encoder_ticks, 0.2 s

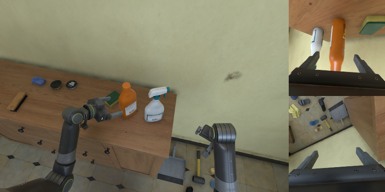R joints 26 39 103 34 -110 33, 549 -412 117, 28 -11 -95, 38 93 0, 110. L joints 22 -5 113 24 -79 -25, 598 69 157, 69 -52 -50, 60 80 0, 100. Torso joints 695. Camera 214 -156 826, 58 11 -81, 22 -97 3
2345,2493,3215,2432,797,2429,110,2294,1986,3330,2317,1144,1769,100,695

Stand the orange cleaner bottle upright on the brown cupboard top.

2346,2492,3213,2432,798,2428,110,2264,2018,3395,2348,1111,1790,100,695
